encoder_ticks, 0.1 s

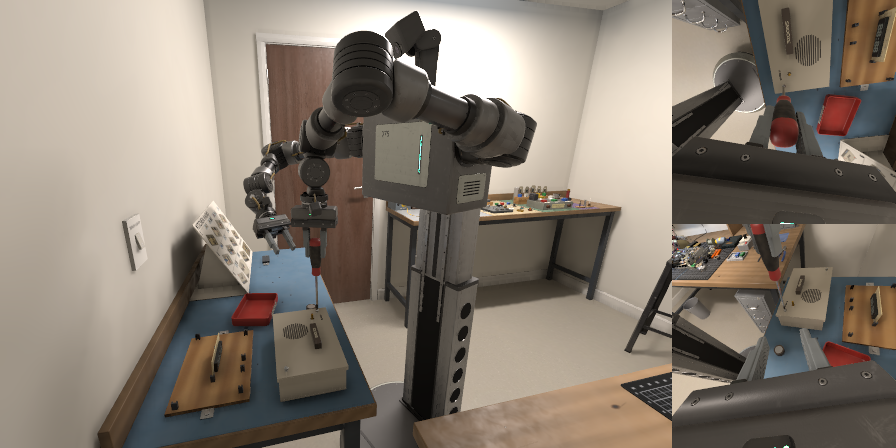R joints 76 60 -104 113 -26 23 -130, 425 -181 201, -6 84 -54, 100 7 -1, 44. L joints 107 -3 -111 109 -65 9 71, 412 -4 240, 1 1 -100, 76 -65 0, 29. Torso joints 886. Base. Camera 762 638 518, -52 -81 -27, -84 54 0
2916,2726,861,3337,1753,2314,573,44,3268,2010,788,3292,1312,2153,2859,29,886,0,0,2048

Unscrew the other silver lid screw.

2915,2727,861,3337,1753,2314,572,44,3293,2002,756,3301,1357,2155,2497,0,887,0,0,2048
